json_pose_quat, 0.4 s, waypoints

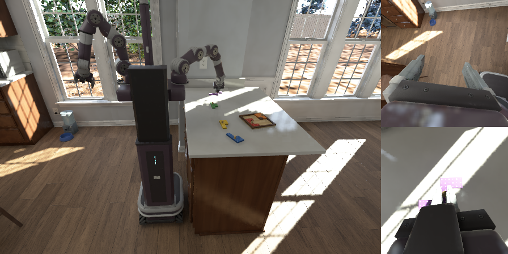R 486 -553 100, 61 -5 -79, -7 -100 0, 13. L 104 484 307, 57 37 -73, 8 -91 -40, 94. Base. Camera -1306 -164 769, 86 -6 -51, -7 -100 1
{"right": {"position": [0.486, -0.553, 0.100], "rotation": [0.013, 0.945, -0.034, 0.325], "gripper": 0.013}, "left": {"position": [0.104, 0.484, 0.307], "rotation": [0.207, -0.930, 0.027, -0.302], "gripper": 0.094}, "base": [0.000, 0.000, 0.000]}

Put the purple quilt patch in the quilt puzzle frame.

{"right": {"position": [0.363, -0.636, 0.112], "rotation": [0.063, 0.928, -0.185, 0.318], "gripper": 0.000}, "left": {"position": [0.103, 0.484, 0.307], "rotation": [0.206, -0.930, 0.026, -0.303]}}
